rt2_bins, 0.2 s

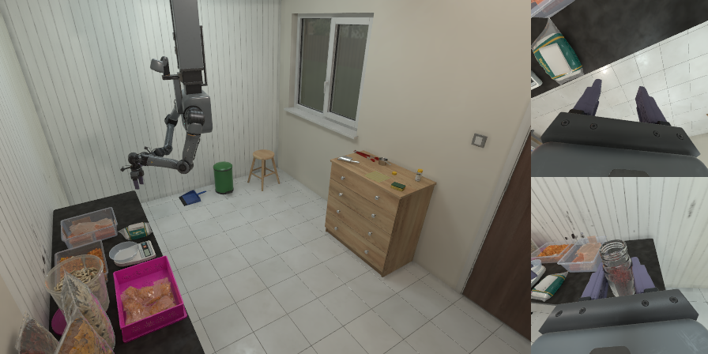R 477 -184 1033, 91 33 -23, 34 -94 0, 43. L 466 102 1002, 0 0 -100, -42 -91 0, 62. Base. Camera 340 2219 2075, -33 -82 -46, -93 37 0

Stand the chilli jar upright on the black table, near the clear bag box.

0 128 128 128 128 128 128 167 128 128 128 128 128 128 88 135 130 132
